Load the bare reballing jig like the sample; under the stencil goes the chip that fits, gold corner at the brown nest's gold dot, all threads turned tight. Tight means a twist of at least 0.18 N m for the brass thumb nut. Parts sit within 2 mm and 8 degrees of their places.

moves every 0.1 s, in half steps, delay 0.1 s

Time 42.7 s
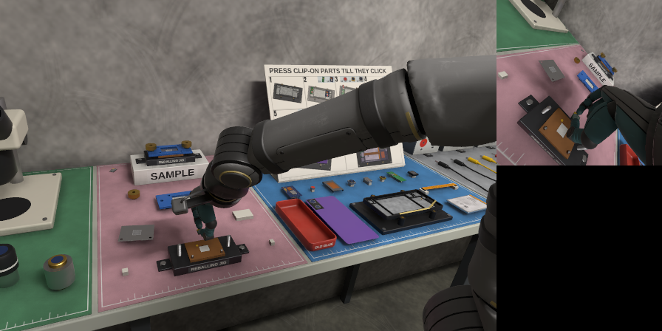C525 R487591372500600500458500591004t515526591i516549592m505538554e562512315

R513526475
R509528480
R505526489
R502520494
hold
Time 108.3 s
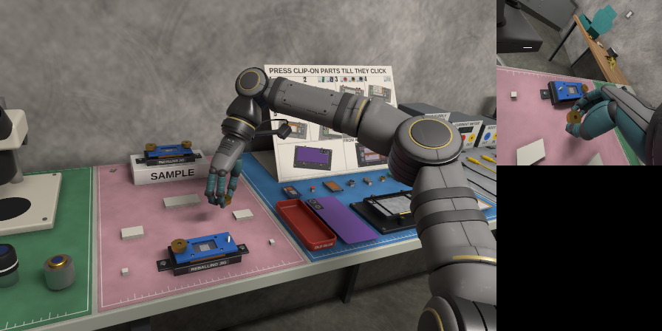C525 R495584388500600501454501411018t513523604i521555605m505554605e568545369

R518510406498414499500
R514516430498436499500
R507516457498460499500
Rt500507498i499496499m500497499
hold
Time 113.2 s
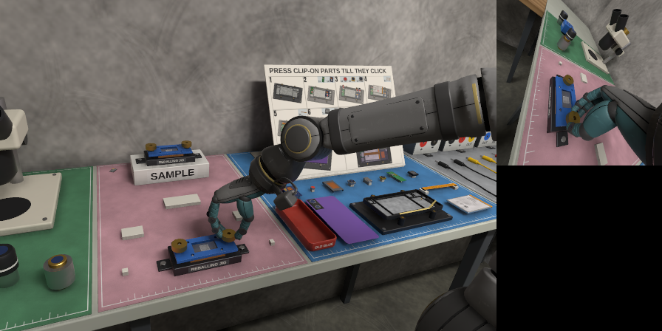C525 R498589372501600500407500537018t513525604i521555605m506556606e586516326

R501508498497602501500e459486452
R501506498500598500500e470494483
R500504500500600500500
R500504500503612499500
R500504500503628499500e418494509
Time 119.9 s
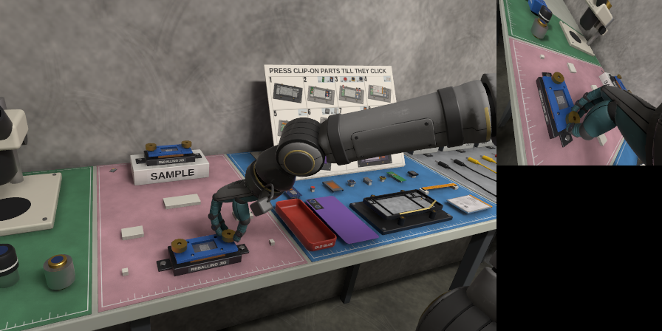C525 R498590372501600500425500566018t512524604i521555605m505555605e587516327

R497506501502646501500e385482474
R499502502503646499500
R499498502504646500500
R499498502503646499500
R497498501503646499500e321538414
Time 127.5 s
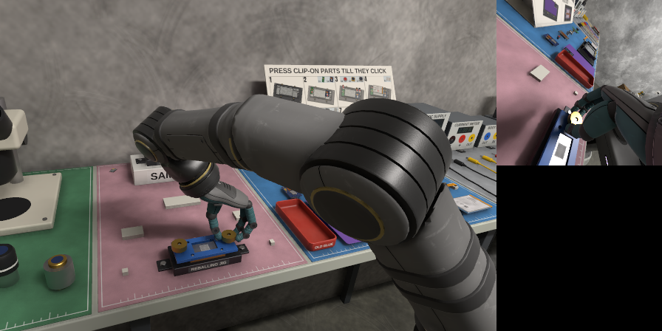C525 R498591372500600500599500517020t513521604i521553605m505556605e525526309

R499498497500442500500t500497500i500503500m500502500
R499498497500414500500t500498500i500503500m500502500e568456479
R501498498500388500500
R500498500500372500500i500504500m500501500
R498500499500360500500m500501500e650436530
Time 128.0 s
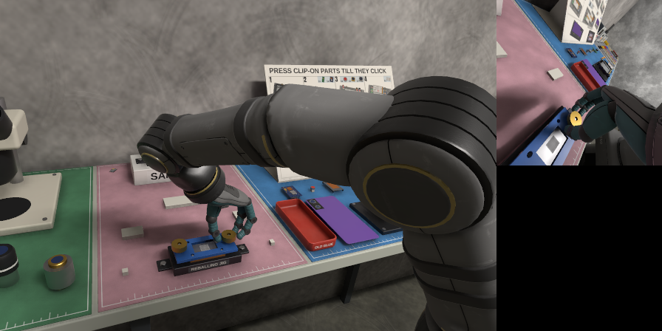C525 R498591372500600500582500557026t513519604i521556605m505558605e533521307

R498502499500356500500
R499502497498354499500i499501500m500501500
R497502497500354500500e681492611
R497502497500354500500
R498500499501354503500
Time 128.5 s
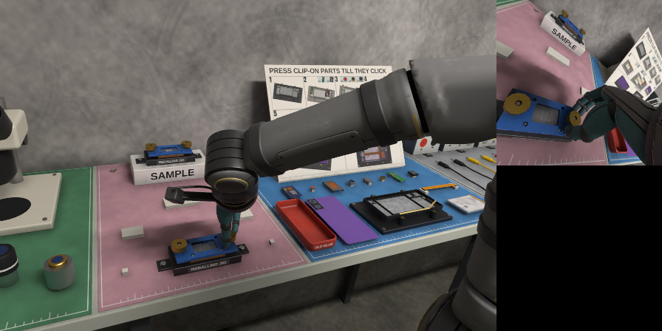C525 R498591372501600499501501600028t513519604i520559605m505560605e564512318

R501498498501356503500e653560601
R502498501501356503500
R500498500501356503500
R501498503501354503500
R501502503500354500500
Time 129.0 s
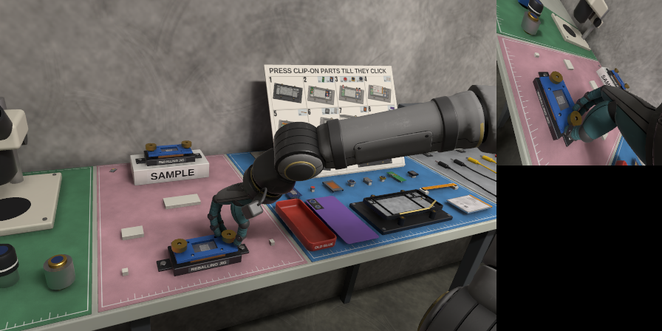C525 R498590371500600500419500559028t513519604i520559605m505560605e593523339

R502504501500354500500
R500504500500352500500e481662622
R500504500499352502500
R500504500499352502500
R500502500499352502500e392580572
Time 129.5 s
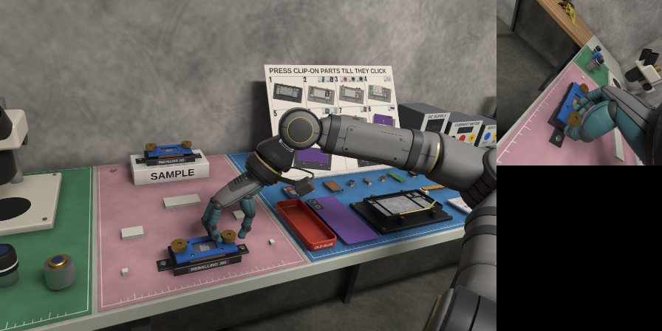C525 R498590372501600500405501468028t513519604i520559605m505560605e599554364

R500502500499352502500
R501500503500356500500
R501500503500370500500
R499498502500390500500t500503500i500497500m500497500e398488511
R499498502500416500500t500505500i500495500m500495500e426470499
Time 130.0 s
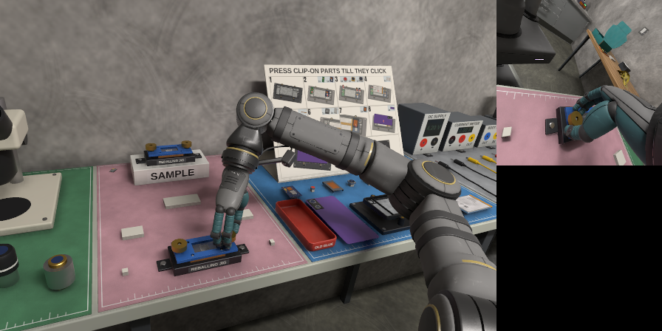C525 R499591372500600500470500405028t513519604i520559605m505560605e577565375

R499498502500442500500
R500498500500466500500t499499500i500495500m500495500
Rt499500500i500499500m500499500
Rt500505499i500498499m500498499e497488497
Rt500509498i500497499m500497498
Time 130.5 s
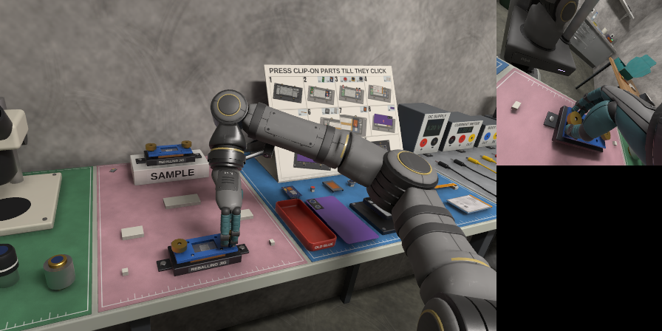C525 R498591372500600499502499400022t513521605i520555606m505555606e567561375

Rt501511497i499495498m500495498
hold
Rt501510498i499495499
R502498501502504501500t501508498
R502498501502518501500t500506499i500496500m500497499
R502498501500540500500
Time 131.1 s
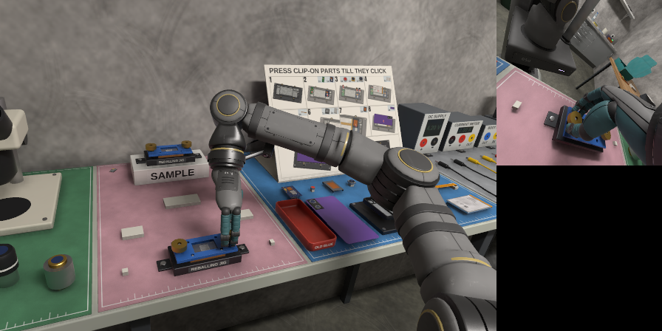C525 R498591372500600499502499400019t513523604i520554605m505555605e567560375

R500498500500566500500t501507499
R500500500500590500500t502508498i499496498m500496498e583488487
R500500500500614500500t503509498m500495498
R500498500500630500500t503510497i499495498
R500498500500640500500e619450444
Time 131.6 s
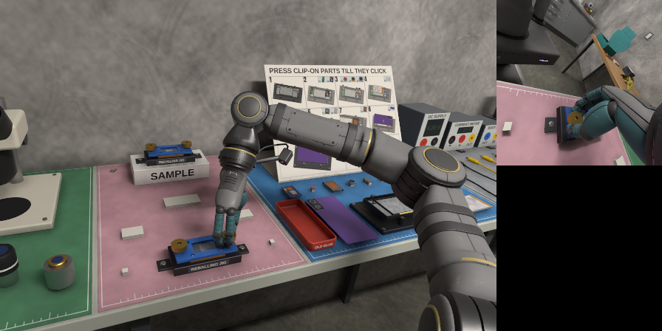C525 R498591372500600500461500408019t512523604i520554605m505555605e579558373

R501498498499644502500
R501498498499646502500
R500498500499646502500
R498498499499646502500
R498496499498646504500
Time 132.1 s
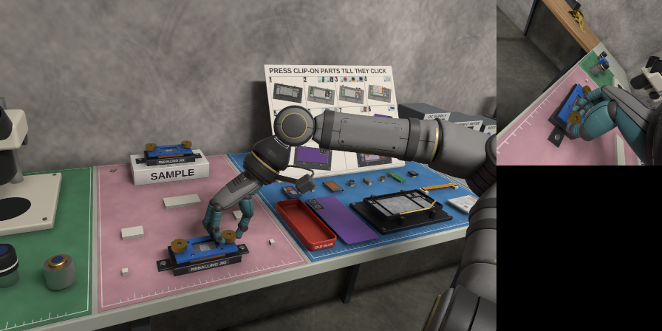C525 R498591372501600501403501476019t512524604i520555605m505555605e598544359

R498498499498646504500
R498502499499646502500
R497508497498644499500e385410356
R496510498498644499500e390448415
R496510498500644500500e398474464
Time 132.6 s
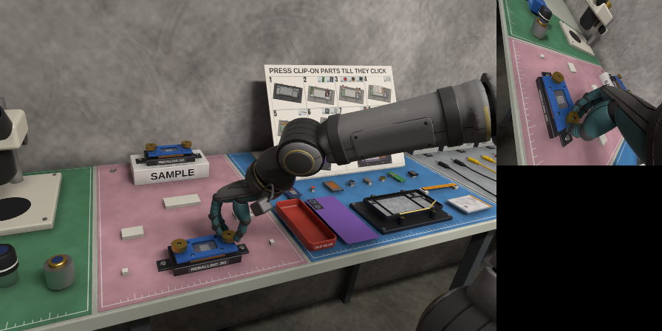C525 R498590372501600500425501566018t512524604i520555605m505555605e586516326

R497506501502646501500e386482476
R497504501504646500500t504509499m500495499
R499500502504646500500
R499498502504646500500
R497498501503646499500e323542415
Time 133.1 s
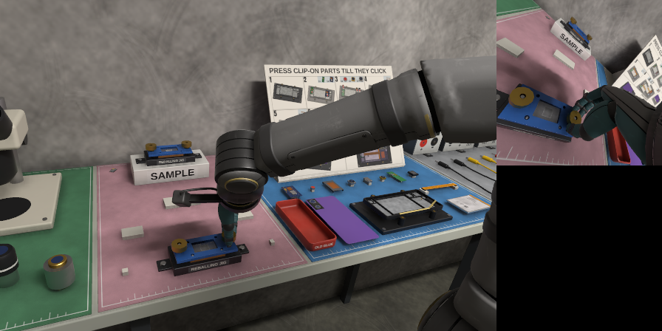C525 R498591372500600499510501600018t512523604i520554605m505554605e564512318

R497500501502646501500
R497500501500642500500t503511497m500498499e348570475
R497502501500628500500
R497502501498608499500t503508498i499497499
R497500501498584499500t501502500i500499500m500499500e435544525
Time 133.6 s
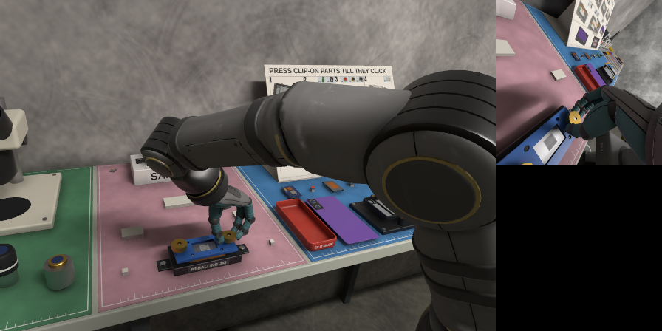C525 R498591372500600500586500550018t512522605i520554605m505553605e533521307

R498500504499556502500t500499500i500501500m500500501
R498498504499518502500t500498500i500501500m500501500
R499498502499482502500t501498500i500502500m500501500
R498496499500444500500t501498500i500503500m500502499
R498498499500414500500t500497500m500503499e566456478
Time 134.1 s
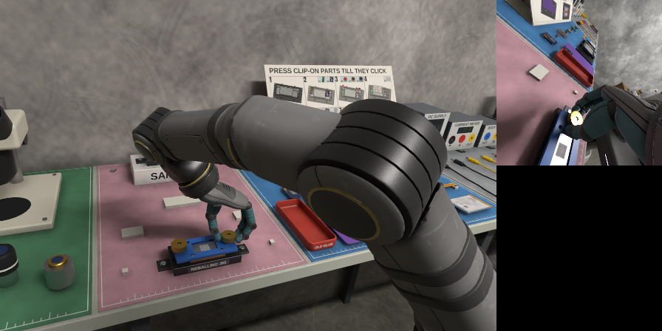C525 R498591372500600500598500519023t512520605i520555605m505556605e525526309

R498498499500388500500
R500498500500370500500m500501500
R500498500500360500500i500501500m500501500e652434531
R501500498498356499500t500501500m500501501
R499502497498354499500i500501501
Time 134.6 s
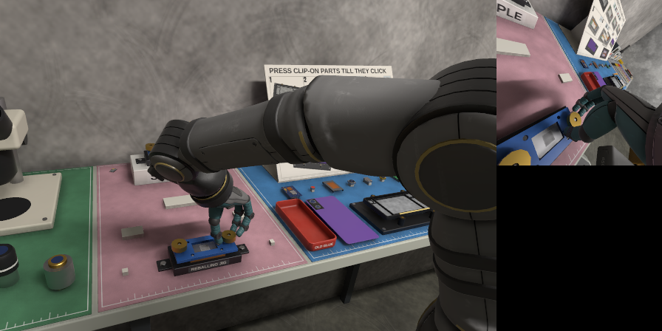C525 R498590372500600500563500577028t512517605i520558605m505558604e543516307

R497504497500354500500e682492613
R497504497499354502500i500501500
R497500497501354503500
R499498497501356503500e654562604
R500498500501356503500
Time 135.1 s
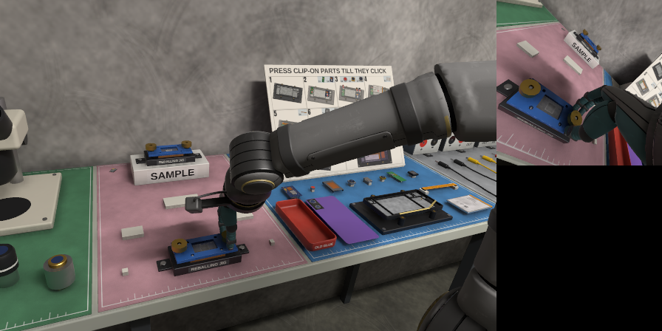C525 R498591372501600499473501596028t512518605i520559605m505559605e577514327

R502498501501356503500
R501498503499354502500
R501500503500354500500
R501504503500354500500
R502504501500352500500
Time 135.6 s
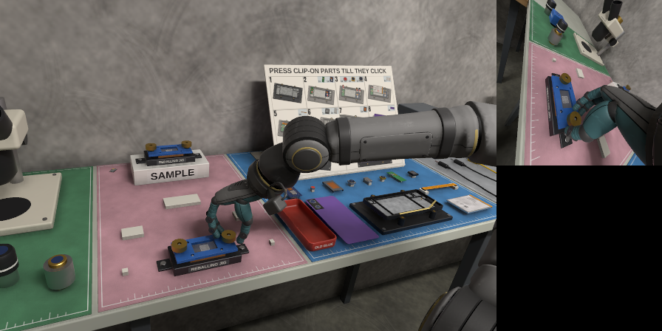C525 R498590372500600500406501534028t512518605i520559605m505559605e600536351

R502504501499352502500e446640603
R500504500499352502500
R500502500499352502500
R499502502499352502500e379556555
R499500502499356502500
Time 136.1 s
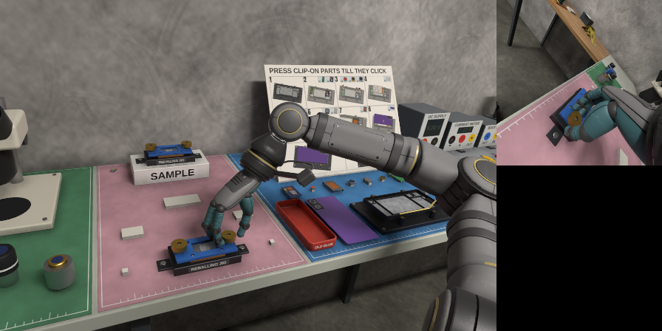C525 R498591372501600500419500442028t512518605i520560605m505559605e591561370

R499500502499370502500
R500500500500390500500t500504500i500497500m500496500e402490511
R500498500500416500500t500506500i500495500m500495500e428472500
R500498500501442498500t500506500m500495500e453462493
R501498503500466500500t500503500i500495500m500495500
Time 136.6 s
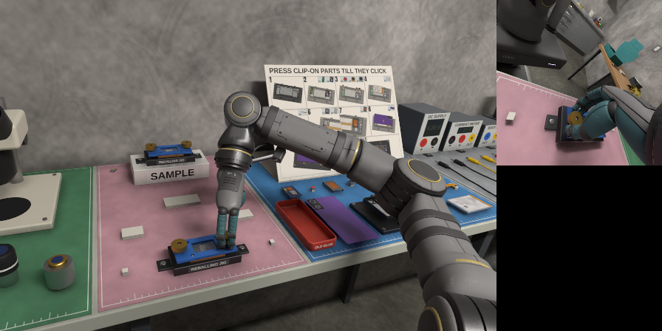C525 R498591372500600499487499401023t512521605i520557605m505556605e571564376

Rt500500499i500495500m500500499
Ri500495500m500500499
Rt500505499i499499500m500497499
Rt500510499i499498499m500494499
Rt500510498m500494498
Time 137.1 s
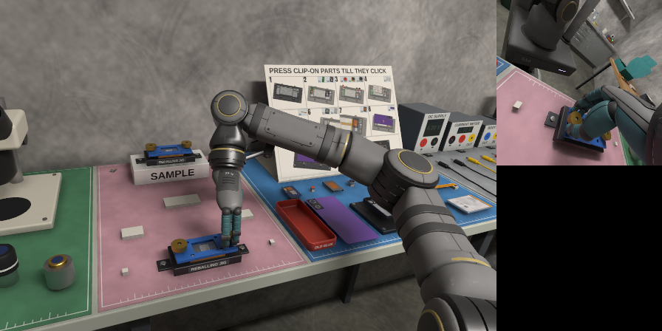C525 R499591372500600499503499400020t513522604i520553606m505556605e567561375

R500498500502504501500t501512497i499495498m500493497
R500500500500518500500t501518494i499491497m499489496
R500498500500536500500t502523492i498489496m499486495
R498498499500562500500t502523491
R498498499501584498500t502523491m499486494
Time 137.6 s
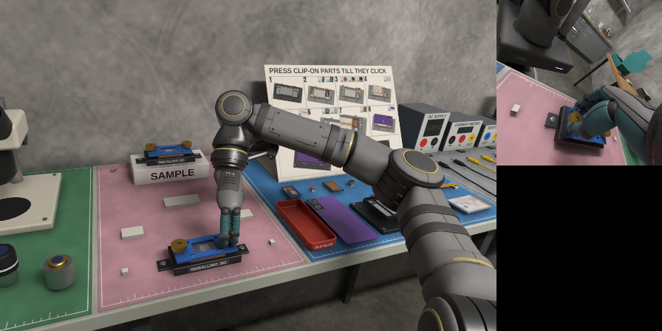C525 R499591372500600499492499400016t513524604i520552605m505554606e569561375

R498500499500604500500
R498498499500618500500t502526489i498488495m499485493e607470467
R498498499500626500500t502529487i498486494m500484492
R498498499500630500500t502531486i498484494m500482492
R498498499499630502500t502531485
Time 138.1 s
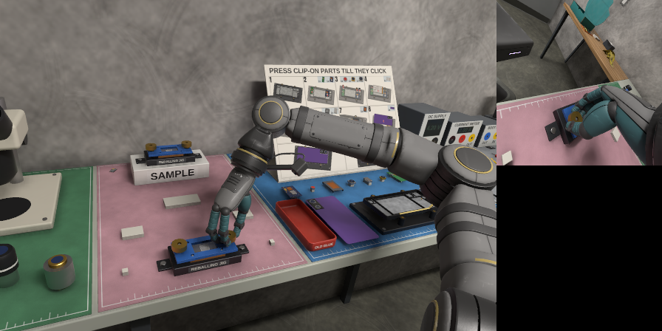C525 R498591372501600500424501435015t514525604i520552605m505554605e590554368

R498498499499630502500i497485494
R499498502499630502500
R499498502499630502500e509364369
R498496504500630500500
R498496504500630500500
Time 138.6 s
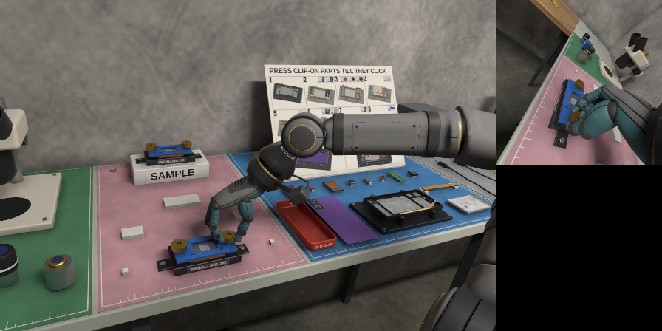C525 R498591371500600500400501507015t514525604i519552605m503554606e599537353

R498498504500630500500
R499502502500630500500t500530486m501482491e394410354
R499504502500630500500e400444402
R500502504500630500500e408470450
R500502504502632501500e406480476
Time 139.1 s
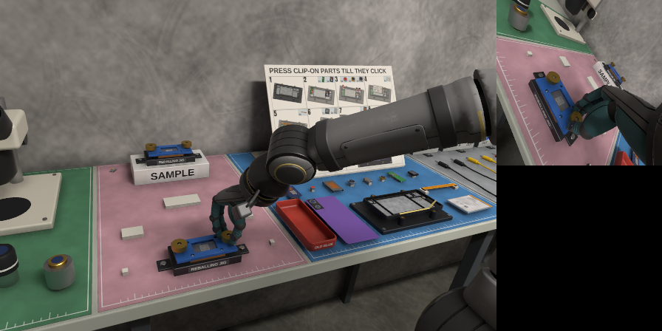C525 R498591371501600499439501579015t513526604i520552605m505555606e584515324

R502500505503632499500
R502500505503632499500
R503498503503630499500
R503498503503622499500
R504498502501612498500
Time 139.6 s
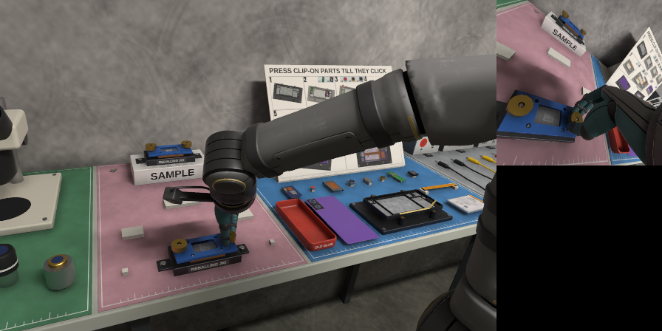C525 R497591372499600499520501598015t511525604i520551605m505555606e563512317

R504500500501596498500
R504500500501582498500
R505500498501566498500t506531486i498487495m499480490
R505498498499550497500
R505498498498532499500t509531486i498488495
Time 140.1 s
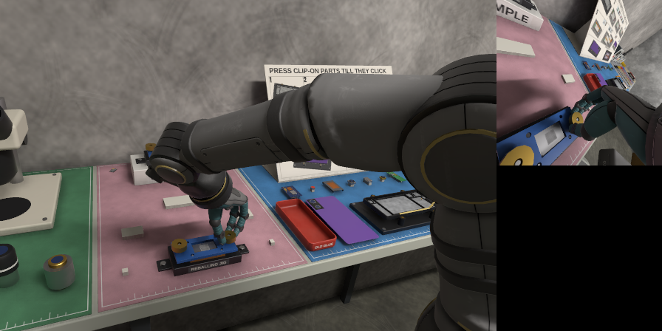C525 R497591372500600500570500571015t507525604i520550604m510555606e541517308

hold
Rt512531486m494479490
hold
Rt513531486i497490496m495478489
hold
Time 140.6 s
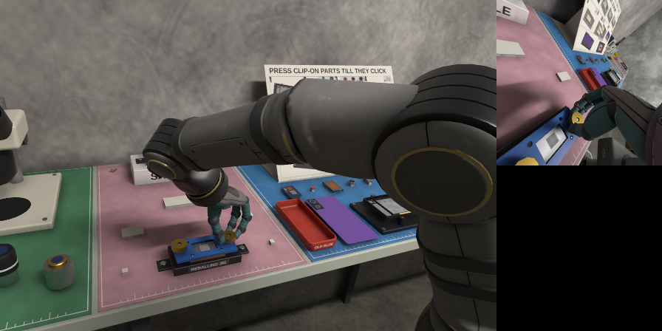C525 R497591373499600500577500564015t509525604i520549604m505556606e537519307

Rt508523491i498492497m499485493
Rt501507498i500497499m501496498
Rt498500500i501500500m501501500
Rt498499500i500501500m500502500
Rt499499500i500501500m500502500
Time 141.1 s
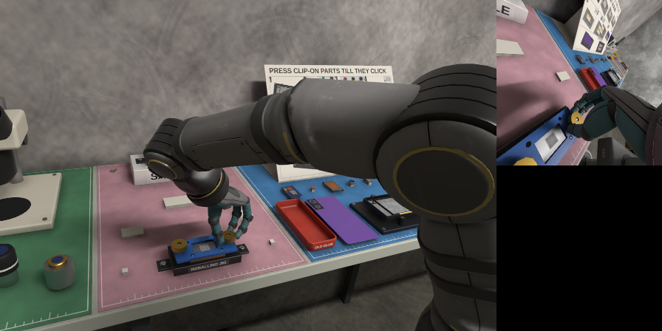C525 R497591372499600500577500564019t509523604i521551605m506557606e537519307

Rt499499499i499502499m500502500
Rt500495500i500506500m500505500
Rt502491500i500512500m500507499
Rt503493500i500513500m500505499
Rt503496500i499506500
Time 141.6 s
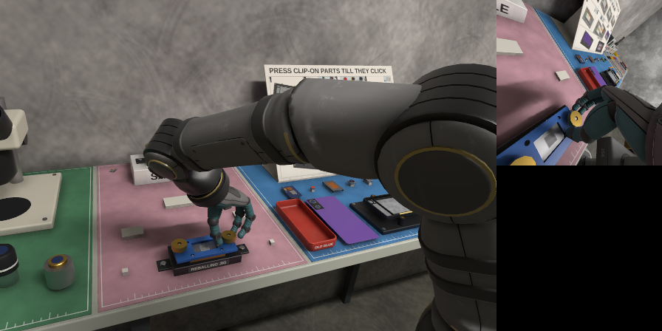C525 R498591372500600500577500564033t510516604i521561605m506563606e537519307

Rt502499500
hold
hold
Rm500499500
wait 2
R500500500500488500500
R500500500500474500500
R500500500500454500500
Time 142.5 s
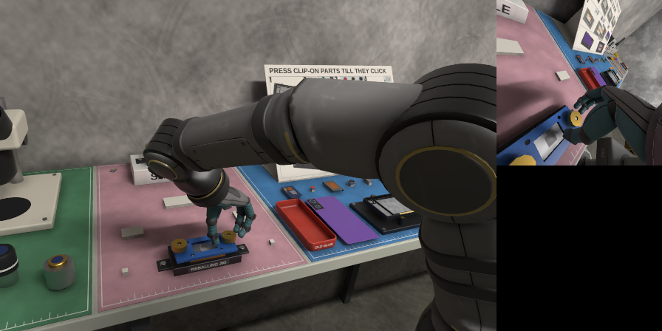C525 R498591372500600500576500565038t512514604i520565605m506564605e537519307

R502500501500436500500
R502500501500420500500
R500500500500408500500
R500500500500410500500
R498502499500420500500
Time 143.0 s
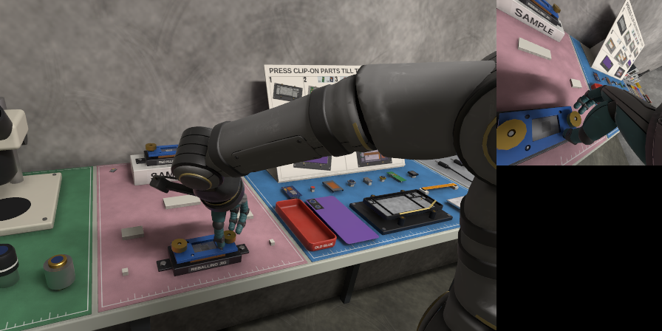C525 R498591372500600500539500592037t512514604i520565605m506564605e550514310

R498502499500438500500e581496556
R498500499500456500500
R500500500500474500500
hold
hold
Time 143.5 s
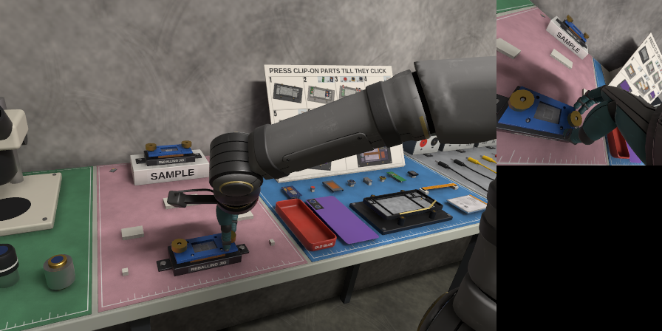C525 R498591372500600500504500600037t512514604i520565605m506564605e566512320

R499500502500498500500t501503500i500498500m500497500
Rt501505500i500496500m500495500
Rm500495500
Rt500504500i500496500m500495500
Rt500504500i500496500m500495500
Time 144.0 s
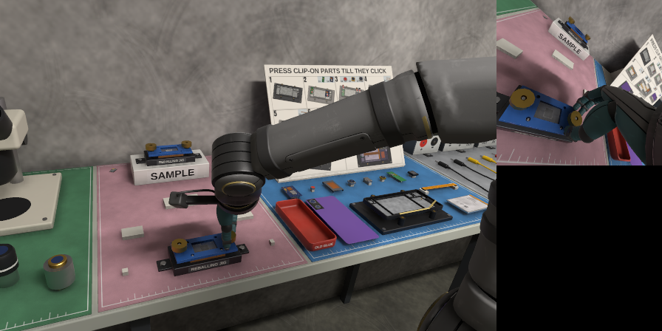C525 R498591372500600500503500600029t513518604i520561605m506559605e567512320

Rm500495500
Rt500504500i500497501m499500500
Rt500504500i500497500
Rt500504500i500496500m500501499
Rt500499500i500495500
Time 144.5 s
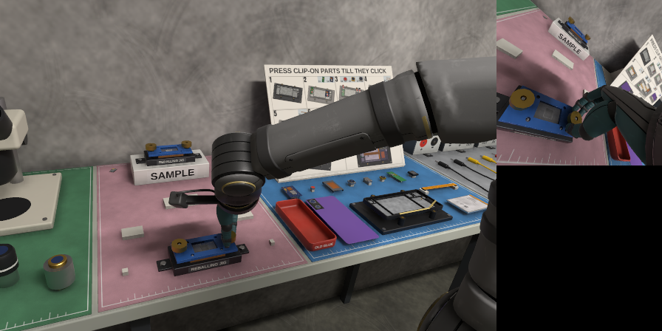C525 R498591372500600500503500600021t513523604i520556605m505558606e567512320

Rt500501500i499500500m500499500
Rt501513496i499495498m500493498
Rt502523492i498490496m499489496
Rt502519493i499491497
Rt502521492i498490497m500489496
Rt503523491i498489496m500488495
hold
Rt503526490i498488496m499487495
Rt503528487i498487495m499485494
Rt504530486i498486495m499485493
hold
R501498503500502500500
R501498503500510500500
R501498503500522500500
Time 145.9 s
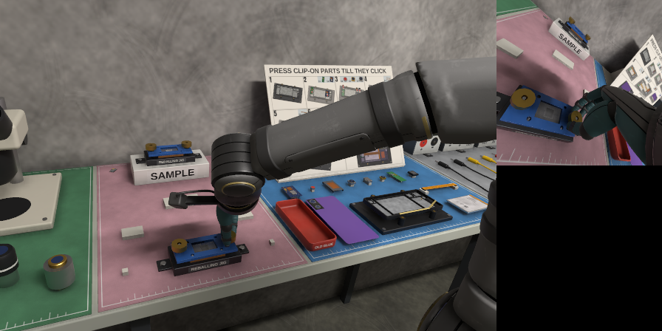C525 R498591372500600500503500600016t513526604i521553605m504556605e567512320

R501498503500534500500
R501498503500544500500
R501498503500550500500
R501498503500552500500
R503498503500554500500
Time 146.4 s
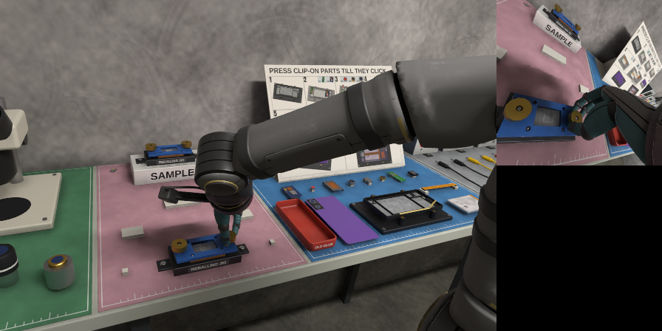C525 R497591372500600500526500597015t510526604i521553605m504556604e556512313

R503498503500554500500e434516466
R503498503500554500500
R504498502500552500500
R506498502500548500500t512529486m501485493
R506498502500542500500
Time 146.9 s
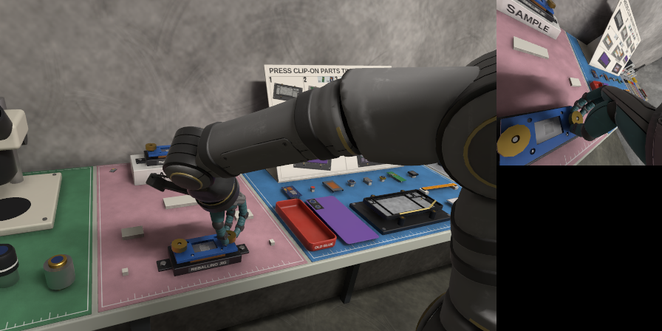C525 R497591372500600500554500584014t506527603i521551604m504556604e546515308

R506498500500530500500
Rt514529486m499483493
hold
Rt515529486i496486494m498485494
hold
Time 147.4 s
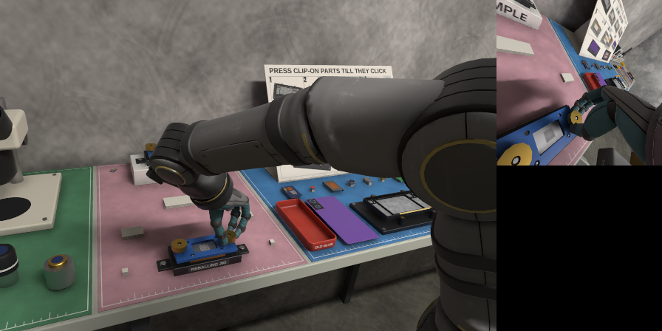C525 R498591372500600500568500573015t507526603i521553605m507555604e541517306

hold
Rt508516495i498492498m499492497
Rt499500500i500499500m501500500
Rt500499500i500501500m501501500
R499500502t500499500i500501500m500502500
Rt501499500i500502500m500502500
Rt501498500i500503500m500503500
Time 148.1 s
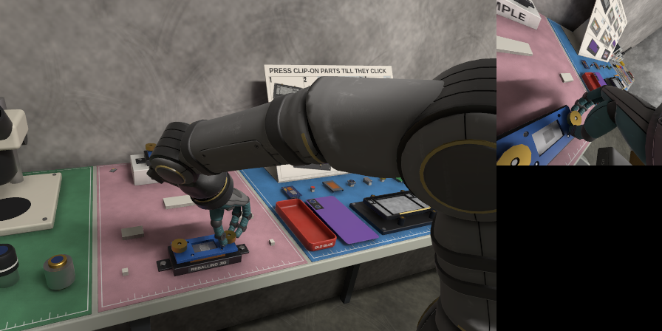C525 R498591372500600500569500573020t506523604i521555605m507557605e540517306

Rt503490500i500509500m500508500
Rt505490500i499508500m499507500
Rt504494500m498503500
Rt503498500
hold
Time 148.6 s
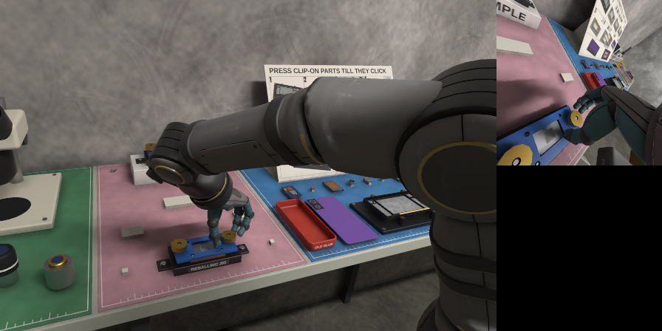C525 R498591372500600500569500573037t511514604i521564605m506565605e540518306

hold
R500474500
R498452499500496500500
R492448499500468500500e555476519
R488460497500436500500
R484480496498406499500t501501500
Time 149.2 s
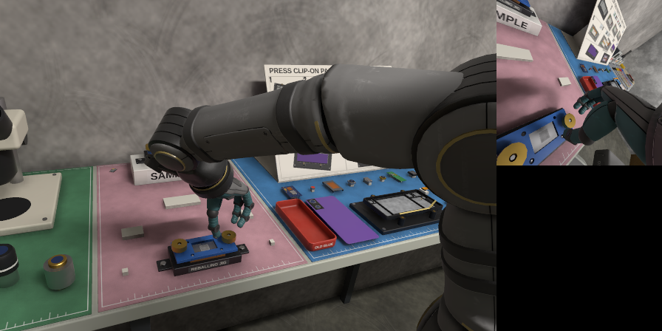C525 R497585372500600500564500577038t512514604i520564605m505564605e543516307

R482490492498390499500
R480498491500382500500e631488585
R476500490500380500500e627502590
R476500490499380502500e618516586
R476498490499380502500e608526584
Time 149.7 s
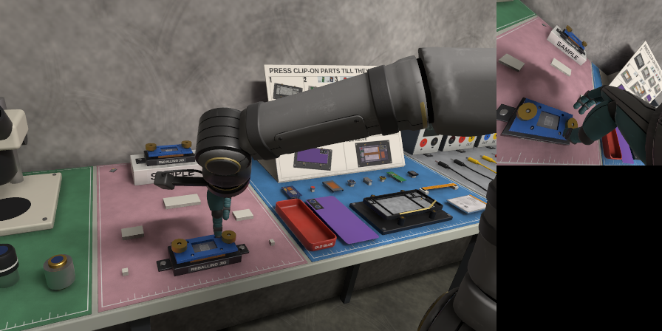C525 R493583370501600500489500599037t513515604i520564605m505564605e570512323

R476498490499380502500e599536585
R478500491501380503500
R477500493502380501500
R477500493502378501500
R477500493500378500500
